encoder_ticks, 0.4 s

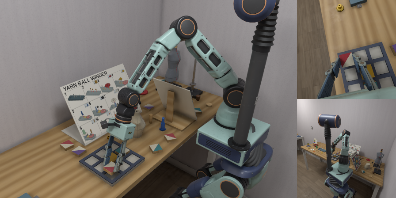R joints -28 40 39 107 -26 24 -15, 272 508 72, -3 37 -93, 100 6 -1, 47. Torso joints 304. Base. Camera -394 1052 832, 58 -66 -48, -74 -67 3
1724,2500,2486,3269,1754,2316,1876,47,304,0,0,2048

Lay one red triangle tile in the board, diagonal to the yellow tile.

1700,2514,2459,3273,1740,2293,1890,37,304,0,0,2048
